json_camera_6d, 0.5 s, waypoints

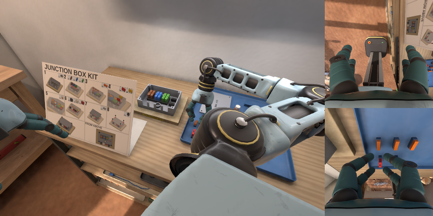R 150 44 624, -14 89 44, 92 28 -28, 19, tips 19 -18 131, 19 17 131, -19 17 131, -19 -17 131. L -280 93 300, 0 71 71, 51 -61 61, 112, tips 19 66 131, 19 -66 131, -19 -66 131, -19 66 131. Base. Head -59 45. Camera 544, 0 -70 -71
{"right": {"position": [0.150, 0.044, 0.624], "rotation": [0.374, -0.367, 0.852, 0.917, 0.283, -0.280], "gripper": 0.019, "thumb": [0.019, -0.018, 0.131], "index": [0.019, 0.017, 0.131], "middle": [-0.019, 0.017, 0.131], "ring": [-0.019, -0.017, 0.131]}, "left": {"position": [-0.280, 0.093, 0.300], "rotation": [-0.858, -0.363, 0.363, 0.514, -0.607, 0.606], "gripper": 0.112, "thumb": [0.019, 0.066, 0.131], "index": [0.019, -0.066, 0.131], "middle": [-0.019, -0.066, 0.131], "ring": [-0.019, 0.066, 0.131]}, "base": [0.000, 0.000, 0.000], "head": [-1.031, 0.786]}

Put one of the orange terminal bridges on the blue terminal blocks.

{"right": {"position": [0.151, 0.070, 0.651], "rotation": [0.376, -0.367, 0.851, 0.916, 0.285, -0.281], "gripper": 0.019, "thumb": [0.019, -0.018, 0.131], "index": [0.019, 0.017, 0.131], "middle": [-0.019, 0.017, 0.131], "ring": [-0.019, -0.017, 0.131]}, "left": {"position": [-0.280, 0.093, 0.300], "rotation": [-0.858, -0.363, 0.363, 0.514, -0.607, 0.606], "gripper": 0.112, "thumb": [0.019, 0.066, 0.131], "index": [0.019, -0.066, 0.131], "middle": [-0.019, -0.066, 0.131], "ring": [-0.019, 0.066, 0.131]}, "base": [0.000, 0.000, 0.000], "head": [-1.031, 0.786]}
